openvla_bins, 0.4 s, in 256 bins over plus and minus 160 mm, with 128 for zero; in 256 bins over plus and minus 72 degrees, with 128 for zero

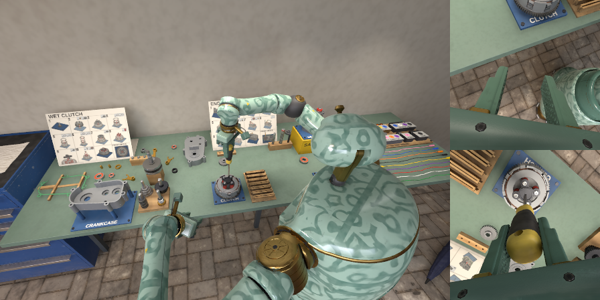R 16 7 873, 1 74 67, -53 57 -63, 32. L -116 251 758, 30 15 94, 90 28 -33, 42. Base. Camera 865, -1 -75 -67

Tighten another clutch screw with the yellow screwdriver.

121 123 130 127 67 72 52 128 128 128 128 128 128 98 128 128 128
